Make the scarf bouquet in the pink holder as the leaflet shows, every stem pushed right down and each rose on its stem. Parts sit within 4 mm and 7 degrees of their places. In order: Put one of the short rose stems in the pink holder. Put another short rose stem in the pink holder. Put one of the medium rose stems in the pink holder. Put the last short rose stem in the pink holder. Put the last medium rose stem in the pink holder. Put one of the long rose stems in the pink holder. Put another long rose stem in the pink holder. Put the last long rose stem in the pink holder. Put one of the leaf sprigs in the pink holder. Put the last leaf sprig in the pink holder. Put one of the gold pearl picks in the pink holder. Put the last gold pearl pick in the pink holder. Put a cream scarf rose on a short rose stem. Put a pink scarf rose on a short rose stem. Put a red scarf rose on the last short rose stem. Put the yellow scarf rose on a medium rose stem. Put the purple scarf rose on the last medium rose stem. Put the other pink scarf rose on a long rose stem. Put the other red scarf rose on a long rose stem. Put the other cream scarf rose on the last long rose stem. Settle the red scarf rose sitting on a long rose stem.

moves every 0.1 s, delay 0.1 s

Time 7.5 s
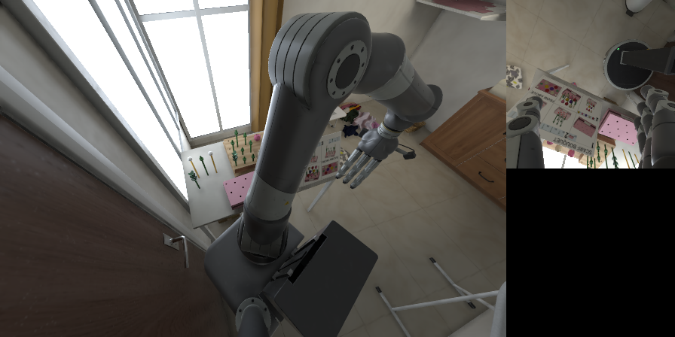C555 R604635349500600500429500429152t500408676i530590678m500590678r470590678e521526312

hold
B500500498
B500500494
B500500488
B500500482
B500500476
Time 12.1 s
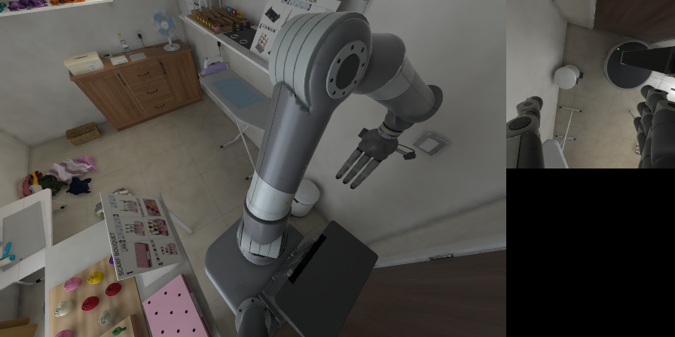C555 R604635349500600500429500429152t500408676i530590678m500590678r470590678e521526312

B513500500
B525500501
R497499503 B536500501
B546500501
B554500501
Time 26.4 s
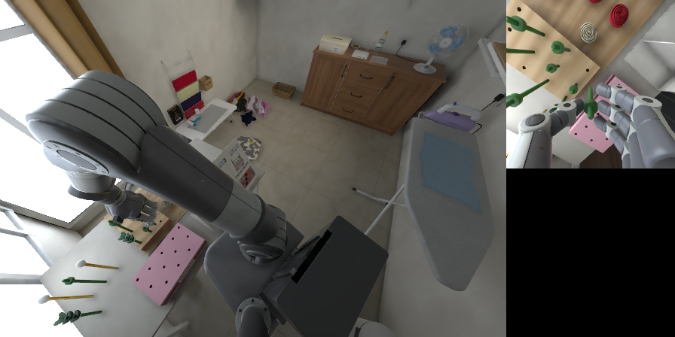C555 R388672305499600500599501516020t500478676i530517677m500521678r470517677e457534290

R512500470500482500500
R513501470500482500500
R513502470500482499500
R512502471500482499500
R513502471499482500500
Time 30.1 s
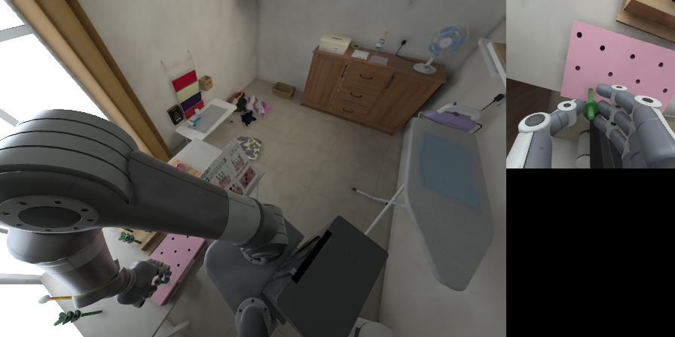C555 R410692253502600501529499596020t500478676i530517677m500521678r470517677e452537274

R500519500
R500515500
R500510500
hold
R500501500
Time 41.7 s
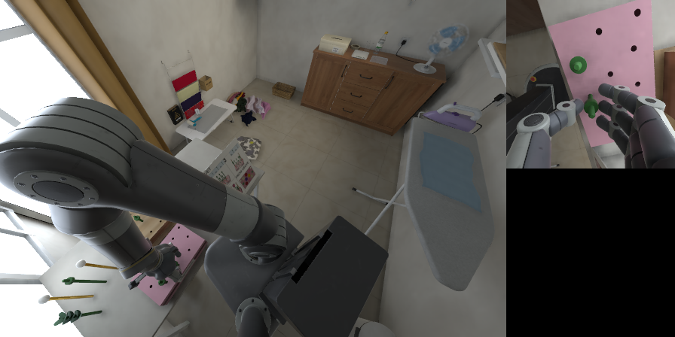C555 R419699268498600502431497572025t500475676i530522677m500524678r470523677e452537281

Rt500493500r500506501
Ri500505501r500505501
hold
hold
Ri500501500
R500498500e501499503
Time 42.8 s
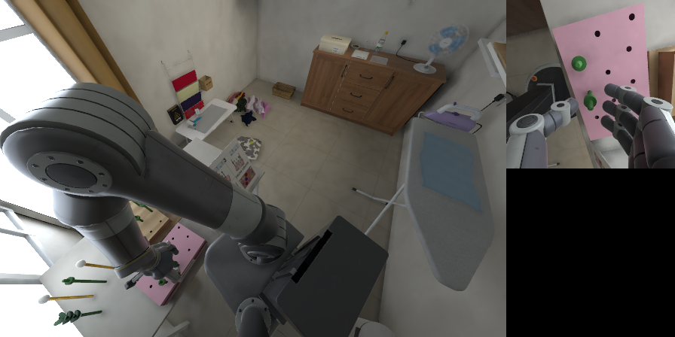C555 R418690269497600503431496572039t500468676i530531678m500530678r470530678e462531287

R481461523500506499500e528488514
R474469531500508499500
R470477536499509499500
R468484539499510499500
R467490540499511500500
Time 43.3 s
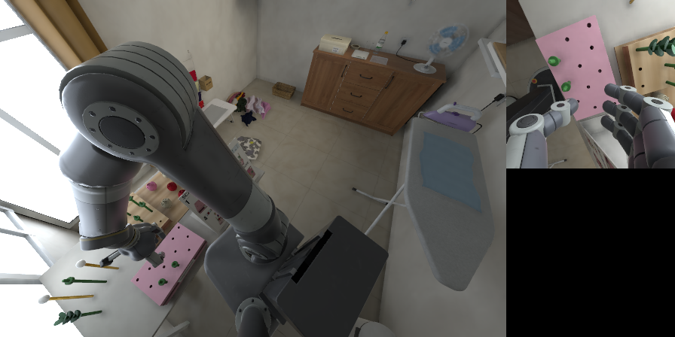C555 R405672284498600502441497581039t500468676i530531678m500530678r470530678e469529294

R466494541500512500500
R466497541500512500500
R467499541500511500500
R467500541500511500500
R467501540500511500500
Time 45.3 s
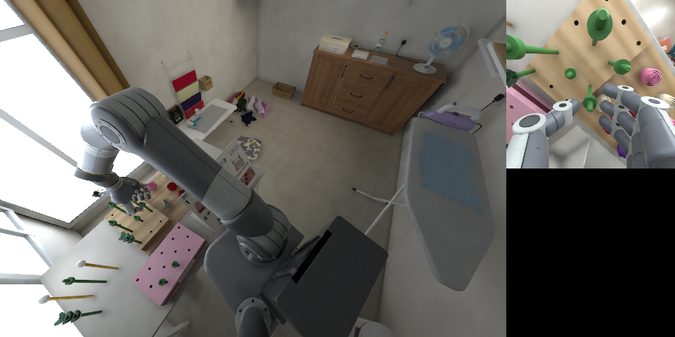C555 R367687330500600500477500597023t500476676i530522678m500521678r470521678e442554316

R501506500t500504499i500498499m500497499r500498499
Rt500505498i500498499m500496498r500498499
Rt500507498i500496499m500495499r500496499
hold
Rt500503499
Rt500501500i500501500m500497499r500501500
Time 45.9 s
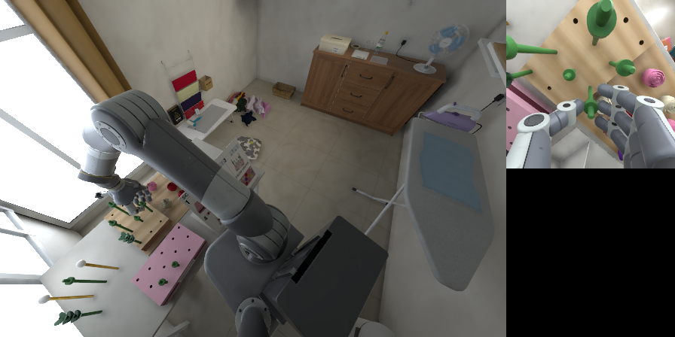C555 R367688330500600500477500597020t500478675i530519677m500521678r470518677e441555316

R500499500
R500493500
R500485500
R500475500
R501466500
R501458498
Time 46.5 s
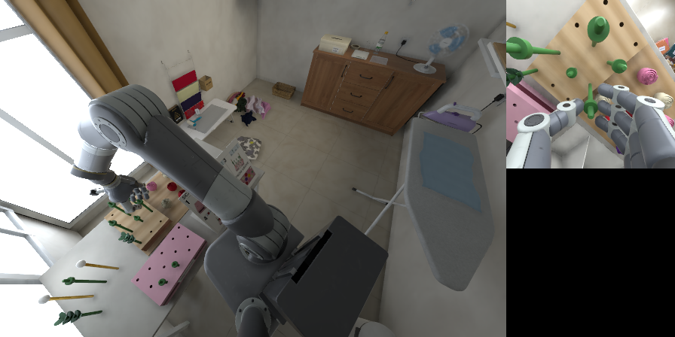C555 R367678330499600500477500597021t500477676i530520677m500521678r470519677e445550314

R504453494
R509456484
R516462473
R521474464
R524485458
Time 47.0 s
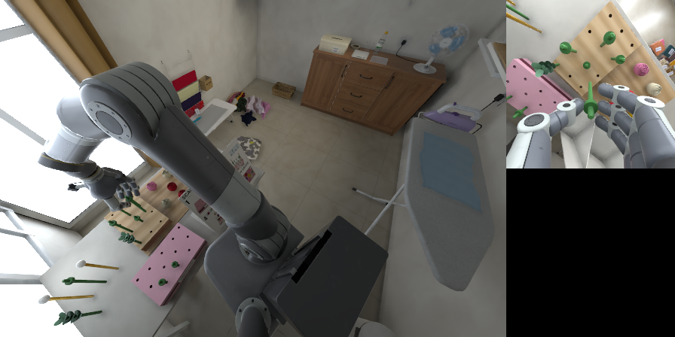C555 R373656319499600500477499597021t500477676i530520677m500521678r470519677e458537305

R526496455
R526502455
R526506455
R526509455
R526511456
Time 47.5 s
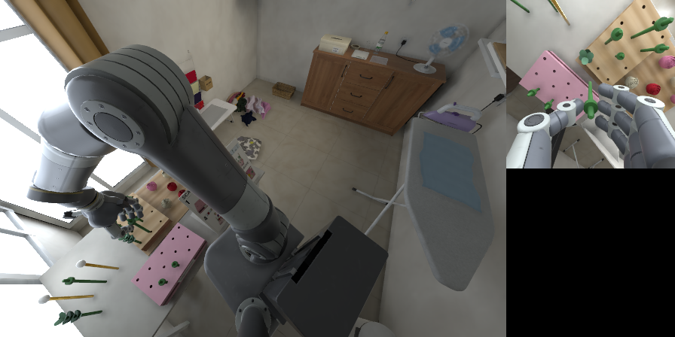C555 R388658294499600501477499597021t500477676i530520677m500521678r470519677e468529294

R526511456
R526512457
R525513458
R521514464e501499493
R516514473
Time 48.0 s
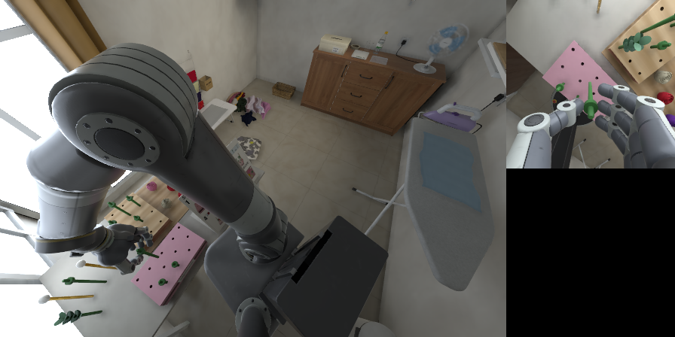C555 R402665271499600501477499597021t500477676i530520677m500521678r470519677e471527287

R509512485
R504508493
R502504498
R500501500
hold
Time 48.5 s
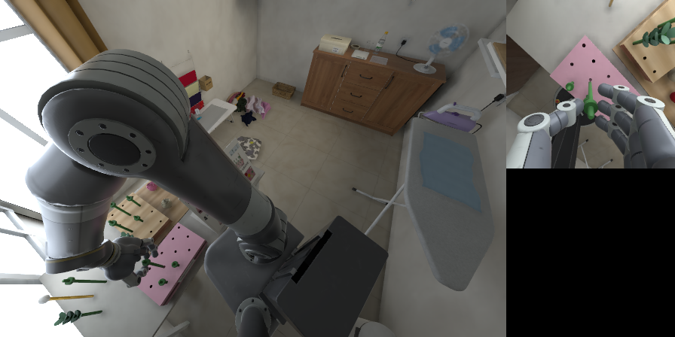C555 R404669267500600500477500597021t500477676i530520677m500521678r470519677e469528286

hold
R499504500
R498508499501499500500
R498509499
R498508499
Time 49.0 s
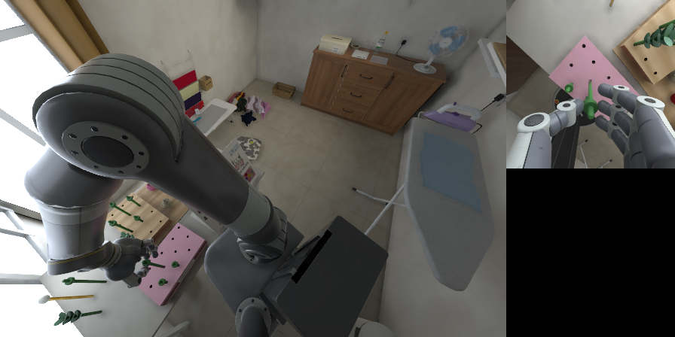C555 R404672266500600501476499597021t500477676i530520677m500521678r470519677e467529286

R499508500
R500507501
R501504500
hold
R500500500
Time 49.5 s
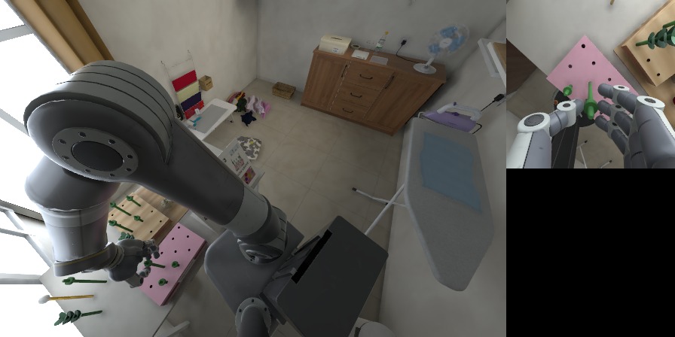C555 R403674266500600501476499597021t500477676i530520677m500521678r470519677e464530286

hold
R500501500
R500504500
R500508500
R499514500
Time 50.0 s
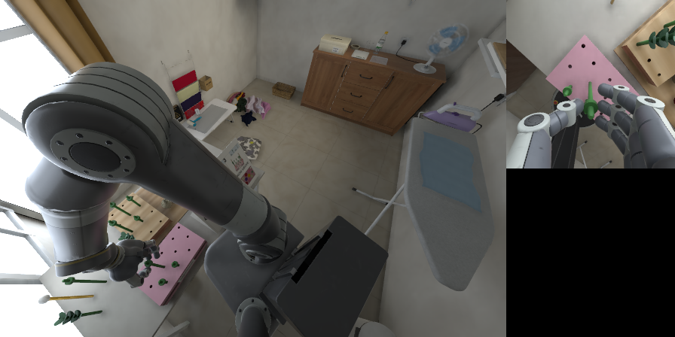C555 R403676266500600501476499597021t500477676i530520677m500521678r470519677e463531286

R499519500
R500521500
R500519500
R500514500
R500509500
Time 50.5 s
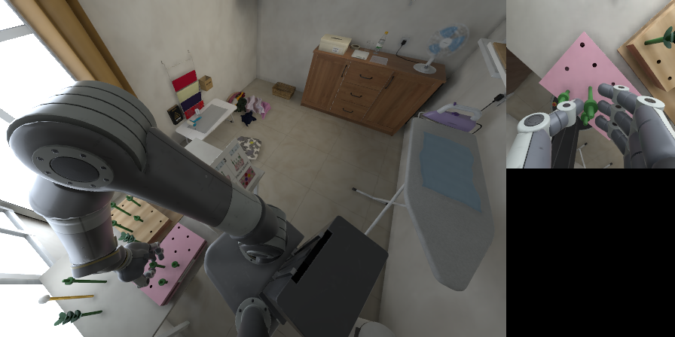C555 R403687266500600501476499597021t500477676i530520677m500521678r470519677e455536286

R500504500
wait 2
Rt500501500m500499500
Rt500501500m500499500
Rt500498500i500502500m500502500r500502500
Rt500497500i500503500m500503500r500503500
Rt500495500i500505500m500504500r500505500
Rt500492500i500508500m500508500r500508500
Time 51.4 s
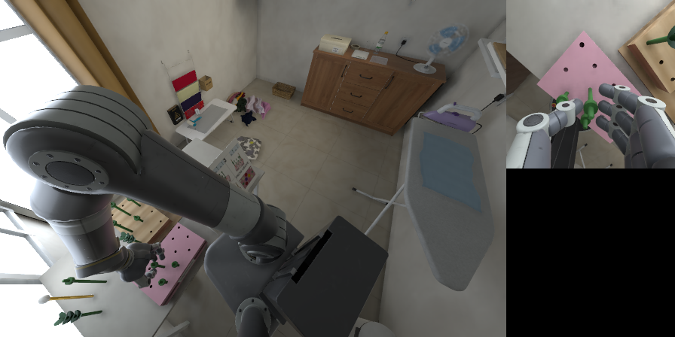C555 R403688266500600501476499597026t500475676i530523677m500524678r470522677e454536285

Rr500508501
Rt500495500i500505501
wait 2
Ri500501500r500501500
hold
R500496500
R501491500
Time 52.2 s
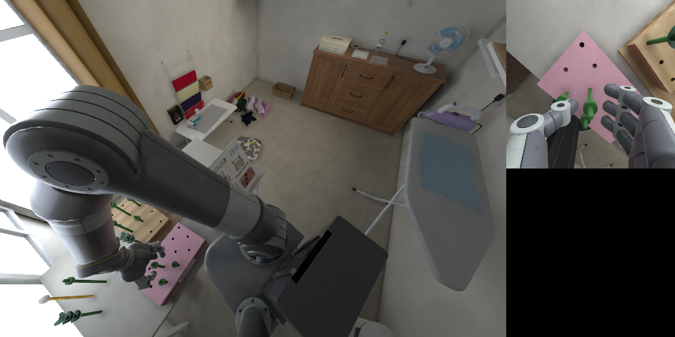C555 R403688266500600501476499597039t500468676i530530678m500530678r470530678e454536286

R500482502
R497470504
R492463509500501501500
R486462517500500502500
R480468525499500503500
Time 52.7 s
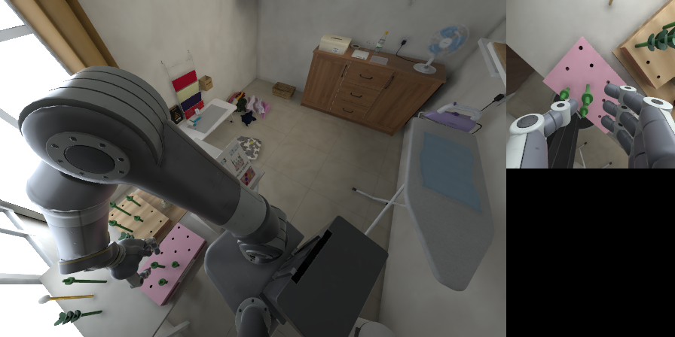C555 R400673269498600501477498597040t500468676i530530678m500530678r470530678e466529287

R473477533499500504500
R470488537499500504500
R469496538498500505500
R469502539498500506500e489509522
R469506539499500506500e487511524
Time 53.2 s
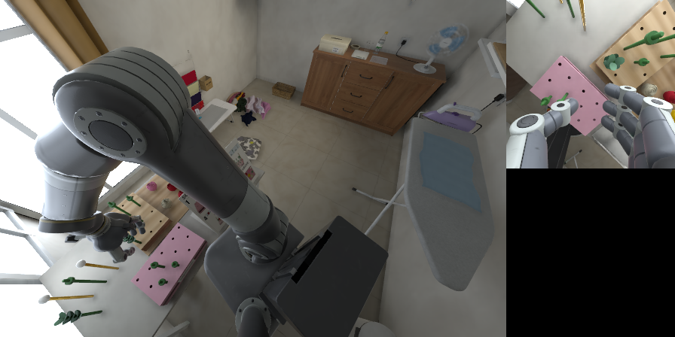C555 R385664288490599498477499597040t500468676i530530678m500530678r470530678e465531296

R470509539499501506500
R470513537498500507500
R471518535499500507500
R473523534499500506500
R476529529499500505500
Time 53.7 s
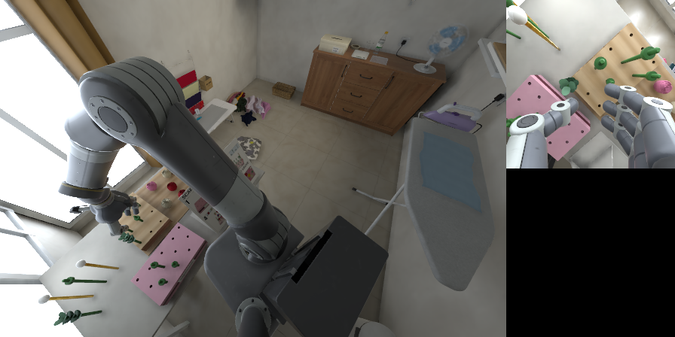C555 R368672308479598496477500597040t500468676i530530678m500530678r470530678e455540310

R481537523499501504500
R488539515
R494535507
R498526501
R500515499
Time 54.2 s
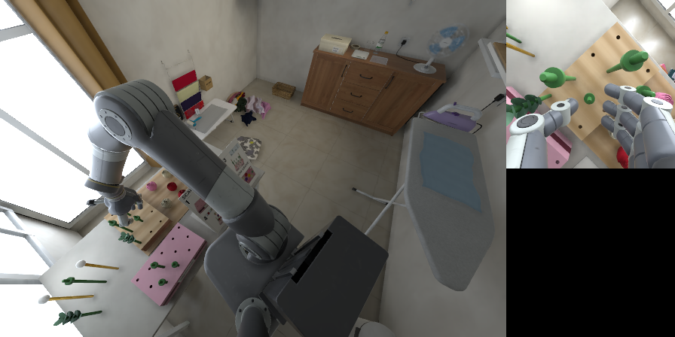C555 R360691318476597494477500597040t500468676i530530678m500531678r470530678e444552317

R501507499501500501500
hold
hold
R500500500
hold
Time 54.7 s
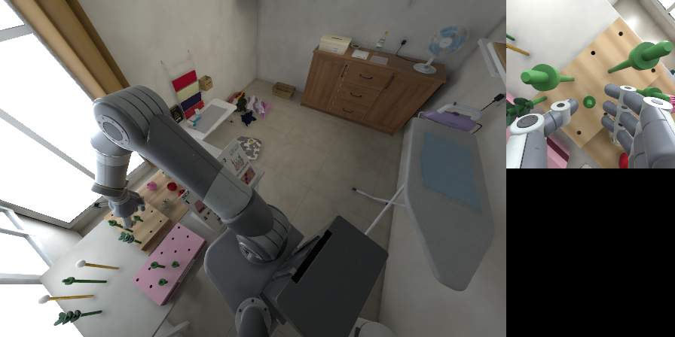C555 R360693317475597495477499597040t500468676i530530678m500531678r470530678e443553317

R500504500t500508500i500491500m500491500r500491500
R499511499t500512500i500488500m500487500r500488500
R499515499t500512500i500488500m500488500r500488500
R499514500t500503499i500498499m500498499r500498499
R500508500t500501500i500497500m500499500r500497500
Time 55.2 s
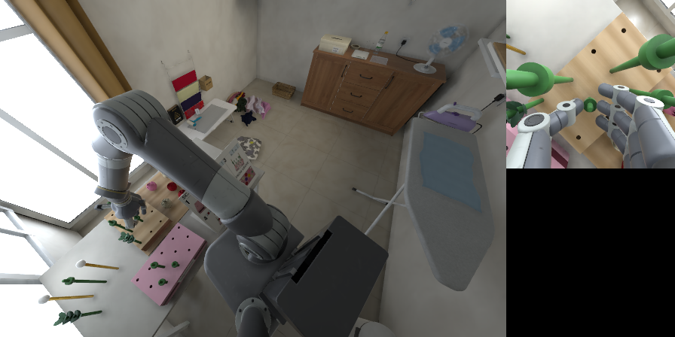C555 R359699317475597495477499597021t500477676i530519678m500521679r470519678e441556317

R501504500t500503499i500499500m500496499r500499500
Rt500506498i500497499m500494499r500496499
Rt500507498i500497499
hold
hold
R500494501t500505499
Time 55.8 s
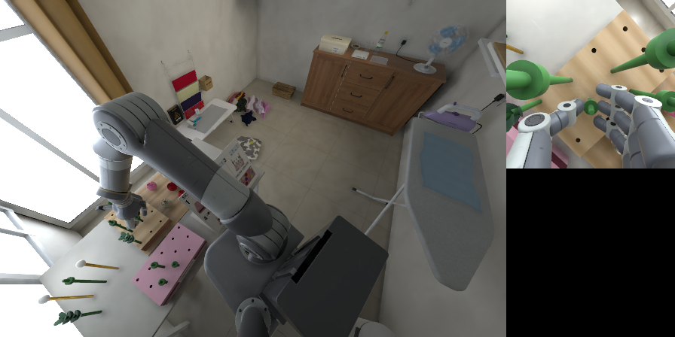C555 R360700317475597495477499597020t500478676i530516677m500521679r470516677e440557317

R500486501t500504499i500501500m500495499
R501475500
R501466500t500503499
R502459499m500495498r500501500
R505455497499498500500e525477498
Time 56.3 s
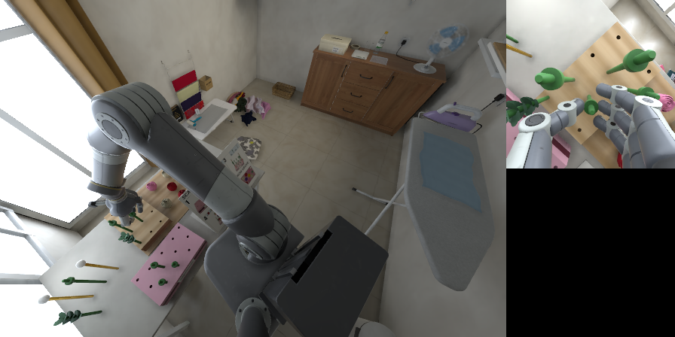C555 R360685317474596495477499597020t500478676i530517677m500521679r470516677e447548315

R514456493499494500500e531475499
R525460489500491499500e534475497
R533466485500488499500e537476495
R537472482500485500500
R540477481499484499500
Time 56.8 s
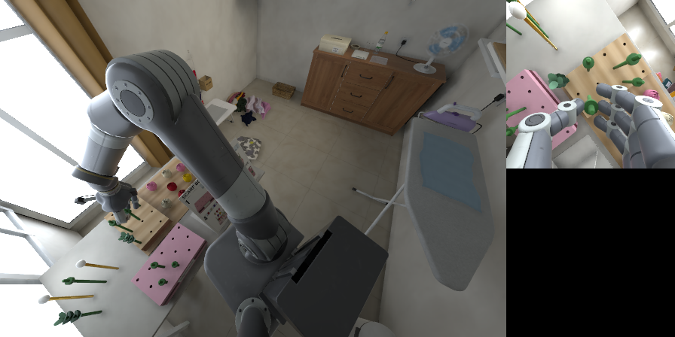C555 R374664310475596491460498591020t500478676i530517677m500521679r470517677e467534312

R541479481499483499500
R540480481499482499500
R539480481499482499500
R539480481499482499500
R539480481499482499500
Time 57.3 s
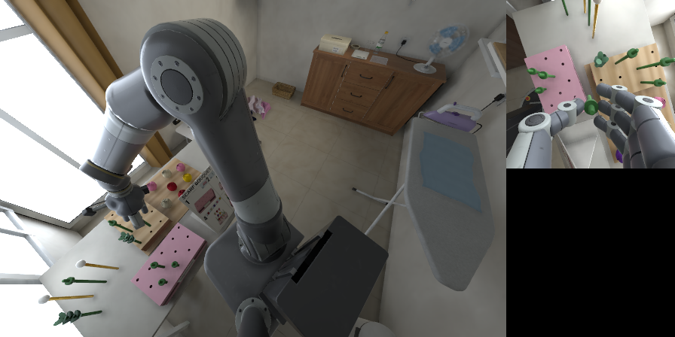C555 R396652300480596483432498574020t500478676i530517677m500521679r470517677e487524302

R539480481499483499500
R538481481499485499500
R540483480499486499500
R542486479499486499500e526500442
R538501481499488499500
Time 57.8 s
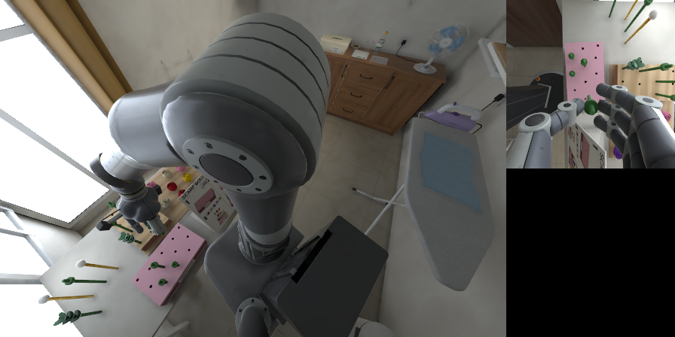C555 R419643290485597479414498552020t500478676i530517677m500521679r470517677e504521271

R531520485499492499500
R518536493499496499500
R507544497
R501547500
R500546500
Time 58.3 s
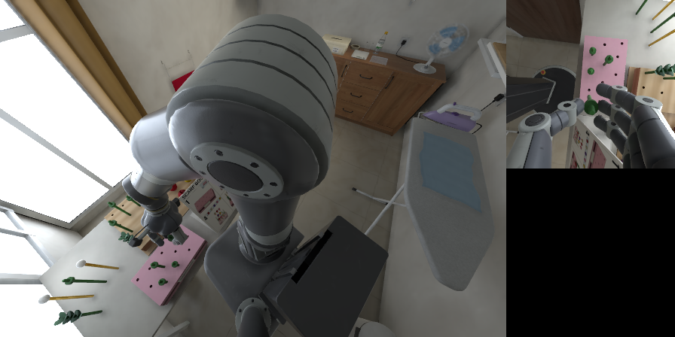C555 R428662285488596477411500545020t500478676i530517677m500521679r470517677e498520284

R499541500e466510552
R498535500501500500500
R499527500
R499516501
R500507501
